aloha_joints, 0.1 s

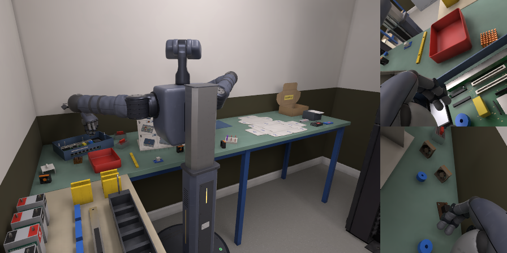R joints -62 125 42 99 134 -35 -51, 528 -249 79, 0 -1 -100, 44 90 -1, 36, tips 15 22 124, 23 73 125, 6 72 125, -10 40 66, -21 39 59. L joints 89 44 -97 54 113 -115 -147, 525 388 88, 0 0 -100, 94 34 0, 30, tips 16 -24 125, 24 -70 125, 6 -69 126, -10 -40 66, -21 -39 59. Torso joints 686. Base. Camera -876 536 547, 81 -51 -31, -53 -85 1
[1.551, 0.770, -1.692, 0.942, 1.971, -2.013, -2.568, 0.31, 0.016, -0.024, 0.125, 0.024, -0.070, 0.125, 0.006, -0.069, 0.126, -0.010, -0.040, 0.066, -0.021, -0.039, 0.059, -1.077, 2.175, 0.725, 1.728, 2.345, -0.619, -0.897, 0.38, 0.015, 0.022, 0.124, 0.023, 0.073, 0.125, 0.006, 0.072, 0.125, -0.010, 0.040, 0.066, -0.021, 0.039, 0.059, 0.686, 0.000, 0.000, 0.000]

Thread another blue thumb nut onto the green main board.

[1.551, 0.771, -1.692, 0.944, 1.972, -2.013, -2.567, 0.32, 0.016, -0.024, 0.124, 0.024, -0.070, 0.126, 0.006, -0.069, 0.126, -0.010, -0.041, 0.066, -0.021, -0.039, 0.059, -1.139, 2.187, 0.747, 1.703, 2.355, -0.598, -0.936, 0.38, 0.015, 0.021, 0.124, 0.023, 0.073, 0.125, 0.006, 0.073, 0.125, -0.010, 0.040, 0.066, -0.021, 0.039, 0.059, 0.686, 0.000, 0.000, 0.000]
